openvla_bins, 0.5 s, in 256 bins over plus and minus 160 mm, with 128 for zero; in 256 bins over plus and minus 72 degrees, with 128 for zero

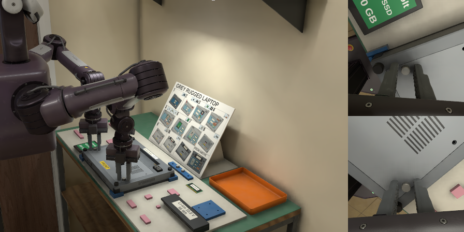R -179 218 1438, -2 93 36, 99 7 -13, 23. L -326 129 1660, -2 93 36, 100 -2 10, 23. Base. Camera 1564, 1 -93 -36

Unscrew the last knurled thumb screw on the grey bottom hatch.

128 128 128 126 223 165 53 128 128 127 126 224 165 52 128 128 128
